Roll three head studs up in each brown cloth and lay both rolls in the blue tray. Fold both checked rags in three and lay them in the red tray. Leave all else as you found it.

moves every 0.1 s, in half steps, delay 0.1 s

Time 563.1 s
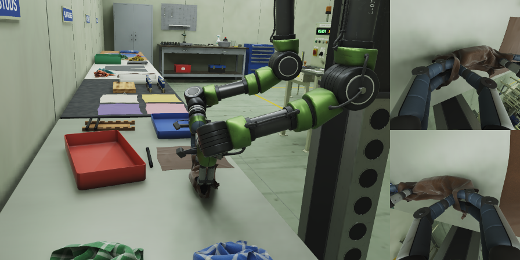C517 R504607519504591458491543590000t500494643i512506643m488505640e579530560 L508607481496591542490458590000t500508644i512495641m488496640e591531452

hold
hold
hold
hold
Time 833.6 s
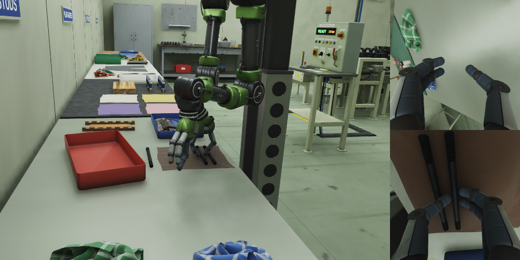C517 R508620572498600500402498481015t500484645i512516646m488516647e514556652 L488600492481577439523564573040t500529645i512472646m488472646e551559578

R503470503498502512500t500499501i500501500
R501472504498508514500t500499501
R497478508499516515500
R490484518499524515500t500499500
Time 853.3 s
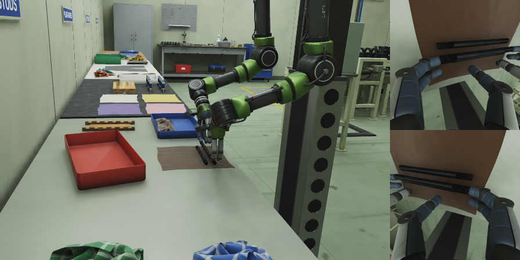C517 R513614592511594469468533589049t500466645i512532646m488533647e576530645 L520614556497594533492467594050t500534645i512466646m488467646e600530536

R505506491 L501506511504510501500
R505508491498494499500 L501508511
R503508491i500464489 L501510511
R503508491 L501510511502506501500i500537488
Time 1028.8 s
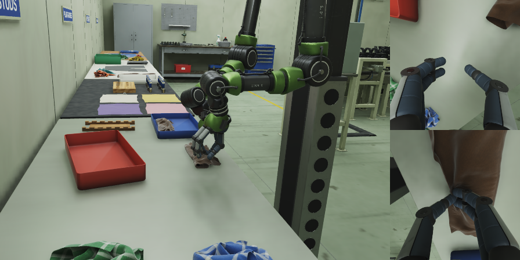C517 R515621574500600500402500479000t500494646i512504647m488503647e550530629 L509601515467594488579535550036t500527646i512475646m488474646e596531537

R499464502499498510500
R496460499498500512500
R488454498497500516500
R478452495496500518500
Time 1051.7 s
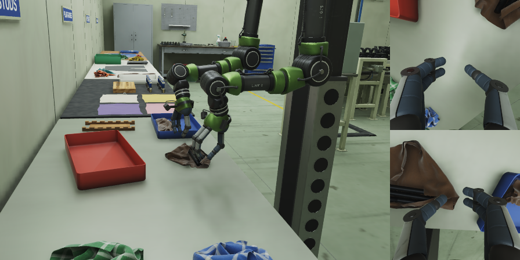C517 R486605590492599512446486583030t500476645i512523647m488523647e555531638 L509601515467594488579535550036t500527646i512475646m488474646e596531537

R502498501500502500500
hold
hold
R502502494501494503500t500496500i500504500m500504500
R501504485503488503500t500492500i500507500m500507500
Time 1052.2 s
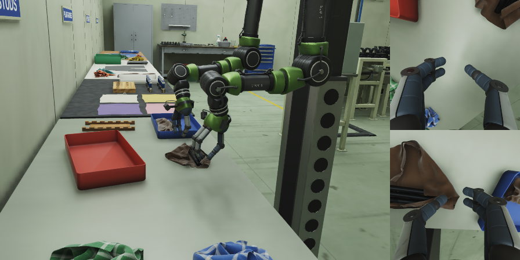C517 R486605590493599512447486584030t500476645i512523647m488523647e556531639 L509601515467594488579535550036t500527646i512475646m488474646e596531537

R500508475506480506500
R499512466510472509500
R500514462511468512500
R501516460511466512500
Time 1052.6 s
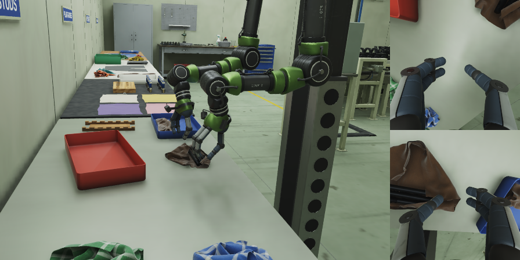C517 R486606587489598514441482578044t500469645i512529647m488529647e554531637 L509601515467594488579535550036t500527646i512475646m488474646e596531537

R503516465510464509500
R504516470510464509500
R502516475510464509500
R502518480511466512500
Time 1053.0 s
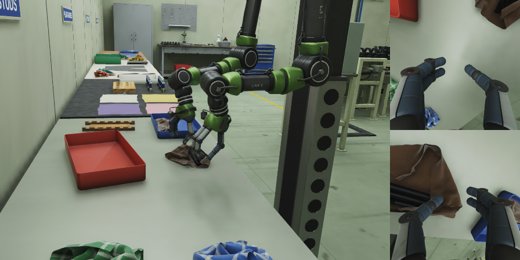C517 R486609581479596517427473563045t500468645i512530647m488530647e551530633 L509601515467594488579535550036t500527646i512475646m488474646e596531537

R504520487510470509500
R503520492508474509500
R503520497504482506500
R504520501
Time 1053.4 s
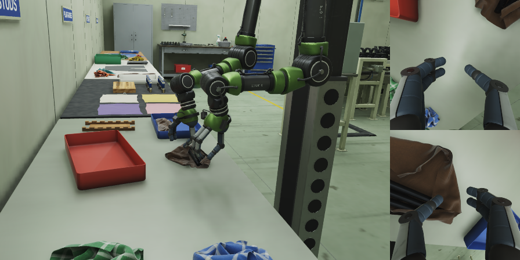C517 R486612579472594518420467550045t500468645i512530647m488530647e550530632 L509601515467594488579535550036t500527646i512475646m488474646e596531537

R504522501
R506522502
R504520501
R506516502
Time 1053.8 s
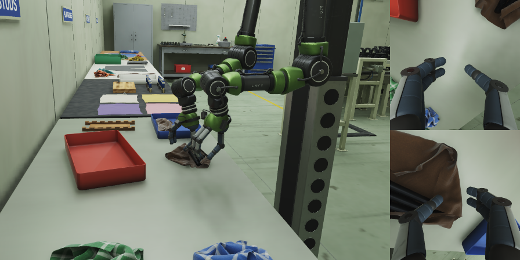C517 R486615579470594517418465546045t500468645i512530647m488530647e550530632 L509601515467594488579535550036t500527646i512475646m488474646e596531537

R504510501
hold
hold
hold
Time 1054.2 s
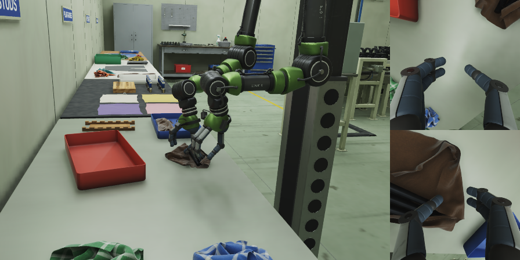C517 R486618579470594517418465546045t500468645i512530647m488530647e550530631 L509601515467594488579535550036t500527646i512475646m488474646e596531537

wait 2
R501500503
R501502503
hold
R502502501
R502502501
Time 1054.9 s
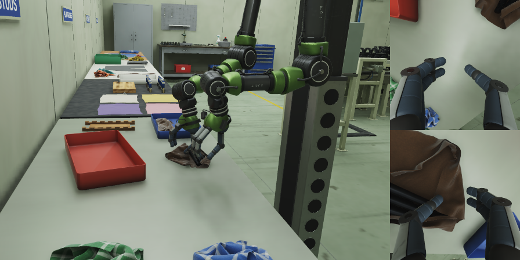C517 R486618579470594517418466546044t500468645i512530647m488530647e550530631 L509601515467594488579535550036t500527646i512475646m488474646e596531537

R502504501
R499504504
R492504506
R486502510
R481502513t500499501
R479502514
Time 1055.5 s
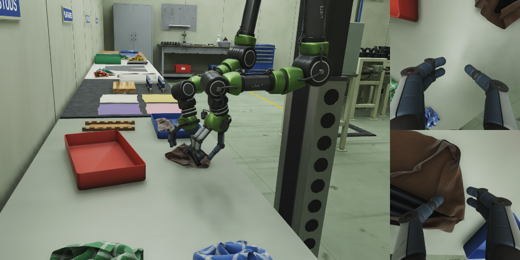C517 R485618580470594517418466546043t500469645i512530647m488530647e549530631 L509601515467594488579535550036t500527646i512475646m488474646e596531537

R479502514
R479502514t500499501
R479502514
R479502514
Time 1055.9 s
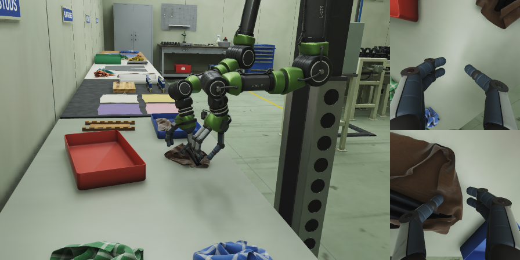C517 R482618581471594517418466546044t500469646i512530647m488530647e547530630 L509601515467594488579535550036t500527646i512475646m488474646e596531537

R479502514
R479502514t500499500
R479502514
R478500516
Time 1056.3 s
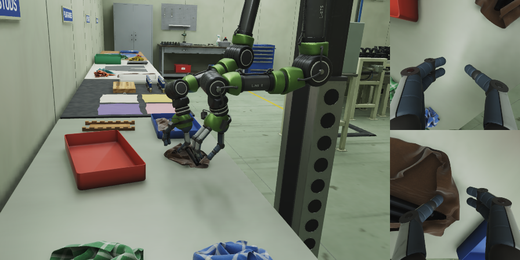C517 R479618583471594517418466546044t500468646i512530647m488530647e546529630 L509601515467594488579535550036t500527646i512475646m488474646e596531537

R479500514
R479502514
R479500514
R479502514
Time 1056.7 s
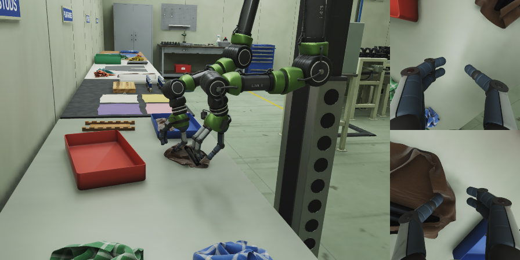C517 R476618585471594517418466546045t500468646i512530647m488530647e544529629 L509601515467594488579535550036t500527646i512475646m488474646e596531537

R480502515
R481500513
R479502512
R479500514
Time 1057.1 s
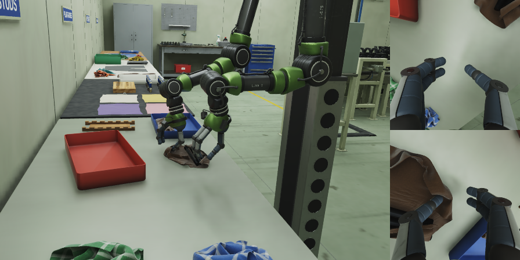C517 R473618586470594517418466546045t500468646i512530647m488530647e542529629 L509601515467594488579535550036t500527646i512475646m488474646e596531537

R479500514t500501500
R479502514
R479500512
R484500511
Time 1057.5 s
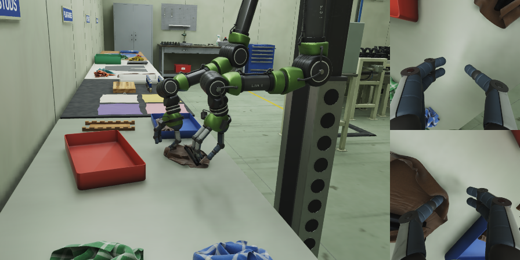C517 R469618588470594517418466546044t500468645i512530647m488530647e540528629 L509601515467594488579535550036t500527646i512475646m488474646e596531537

R489500507
hold
hold
hold
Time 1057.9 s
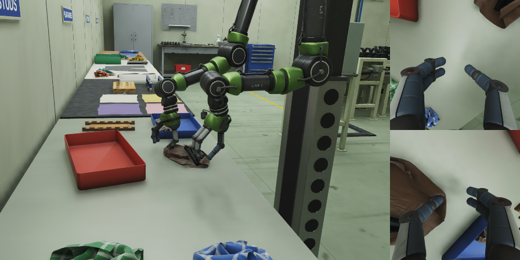C517 R467618589470594517418466546044t500469645i512530647m488530647e539528628 L509601515467594488579535550036t500527646i512475646m488474646e596531537

R497500503t500499501 L501500504499498497500t500504500i500495500m500496500
R494500506 L499500510499494497500
R489500509 L494500517497490495500
R484502511 L492500523497486495500m500498500
R481500513 L491500528497484495500t500501500
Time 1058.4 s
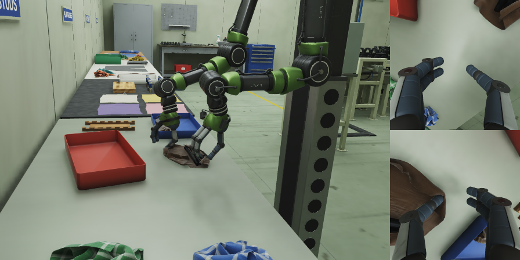C517 R466618590470594517418466546045t500468646i512530647m488530647e538527628 L509601516468594487578534552043t500531646i512470647m488470647e595531536

R479500514 L491500528497484495500
R479498514t500500499 L490502530497484495500
R479494514 L490502530498482493500
R479492514 L490502530498482493500
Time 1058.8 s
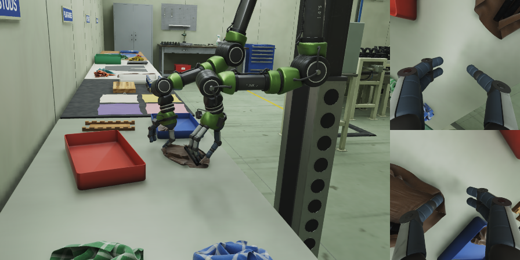C517 R462618592470594517418466546045t500468646i512530647m488530647e535527628 L507601520473595482574532559045t500532646i512470647m488470647e593531535

R479492514 L490502530498482493500
R477492513 L490502530499484496500
R476490515 L489502532501486496500
R474486515 L489504532503486497500
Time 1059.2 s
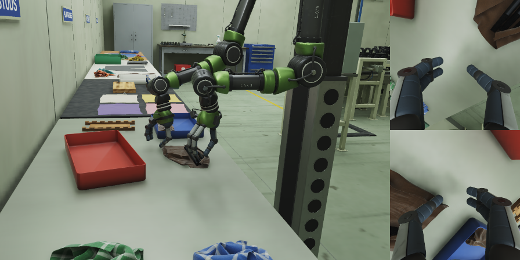C517 R459617594470594517418466546045t500468645i512530647m488530647e533526628 L505602524478595479570531565045t500532646i512470646m488470647e591531534

R477480513 L489506532506486496500
R477470511 L487506532506486496500
R482460511 L487506532505486497500
R489456513499502497500 L487506532505486497500
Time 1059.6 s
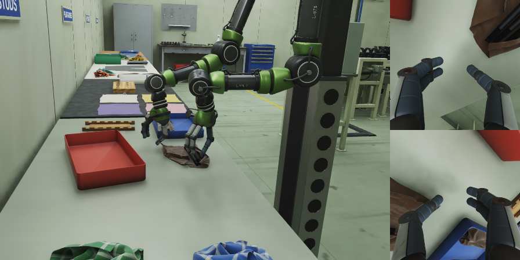C517 R455615595470594517418466546045t500468645i512530647m488530647e531525628 L503603529481596479565528570045t500532646i512470647m488470647e588531534

R501458517 L487506532505486497500
R518464523497504495500 L487506532505486497500
R535468528496506492500 L487508532506486496500
R552472534494506492500 L487510532506486496500
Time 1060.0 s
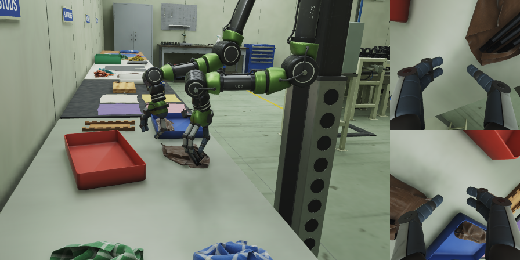C517 R454608598471594517418467547045t500468645i512530647m488530647e533526629 L501604534485597480560525576045t500532646i512470646m488470647e585531534

R567476539494506492500 L486510531503486497500
R570482538496504492500 L487508527503488497500
R563486531497504495500 L491506522503490499500
R543490523 L495504515
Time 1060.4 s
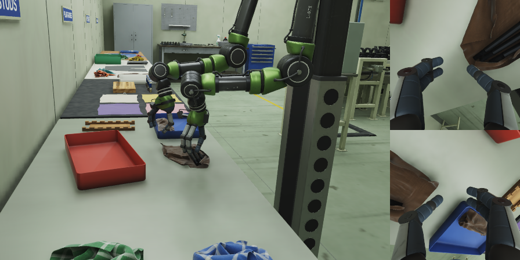C517 R464604604477596514418473551045t500468645i512530647m488530647e544529635 L499606539489598481555522581045t500532646i512470646m488470647e580531534

R523494512499502497500
hold
hold
R503500499 L500498500
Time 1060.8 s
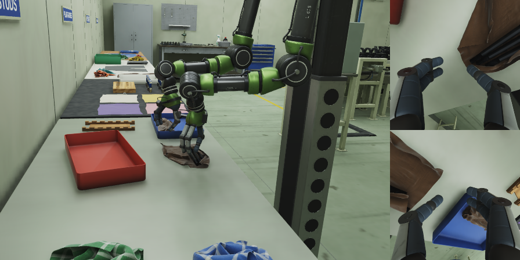C517 R468603606478597514419474552045t500468645i512530647m488530647e546530636 L498606541489598482553521582045t500532646i512470647m488470647e580531534

hold
hold
hold
hold
R503500499
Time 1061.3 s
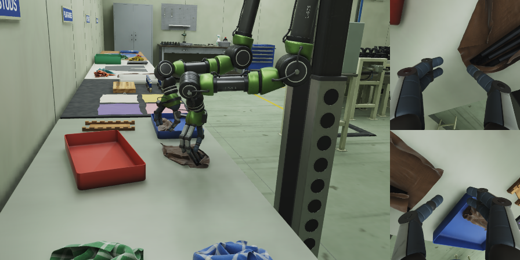C517 R468604606478597514419474552045t500468645i512530647m488530647e546530636 L498606541489598482553521582045t500532646i512470646m488470647e580531534

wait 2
L492504510499502502500
L485508520497508503500
L472514535494514506500
L462518546491520508500
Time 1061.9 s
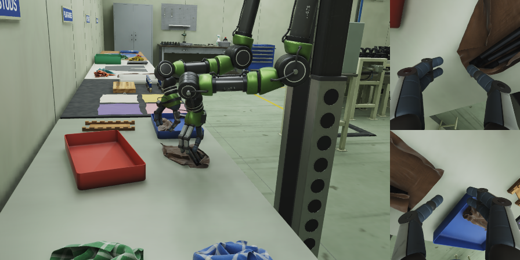C517 R468604606478597514419474552045t500468645i512530647m488530647e546530636 L496607543487597481555523580045t500532646i512470647m488470647e578531534

L461522548489524509500
L462522544488526511500
L474524534491524510500
L484522522491520510500
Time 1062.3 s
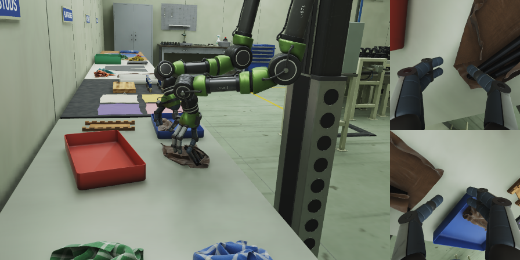C517 R468604606478597514419474552045t500468645i512530647m488530647e546530636 L489611550480595477564530571045t500532646i512470646m488470647e572530536

L494524511494514506500
L498524506
L499524502
L502524501
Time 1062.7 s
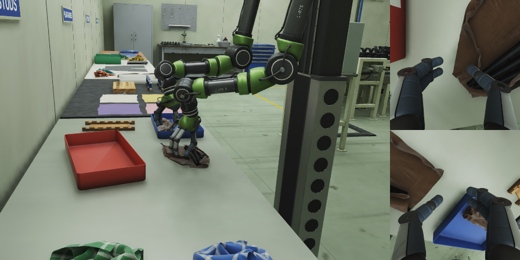C517 R468604606478597514419474552045t500468645i512530647m488530647e546530636 L488615551476594476567534566045t500532646i512470646m488470647e571530537

L502520501
L503516499
hold
hold
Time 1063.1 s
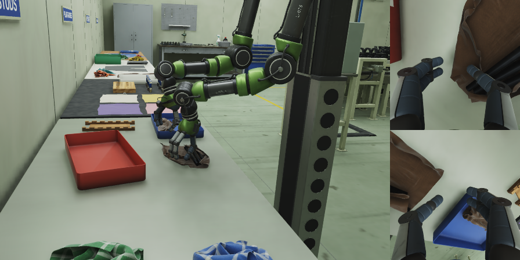C517 R468604606478597514419474552045t500468645i512530647m488530647e546530636 L488617551476594476567534566045t500532646i512470646m488470647e570530537

hold
hold
hold
hold
L502500501
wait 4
L500500500
L496500494
L490500491
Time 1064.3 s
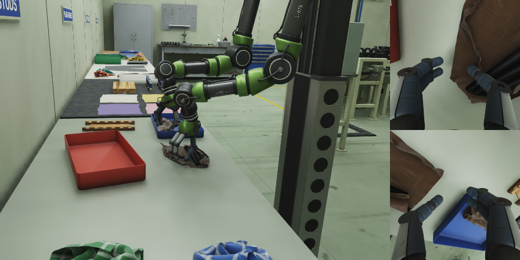C517 R468604606478597514419474552045t500468645i512530647m488530647e546530636 L488618551476594476567534566045t500532646i512470646m488470647e570530537

L488500485
L486500485
L485500482
L484500484
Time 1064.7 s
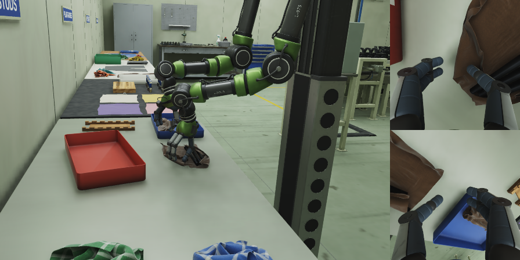C517 R468604606478597514419474552045t500468645i512530647m488530647e546530636 L486618549476594476567534566045t500532646i512470646m488470647e567529537

L485500482
L485500482
L483500482
L482500484
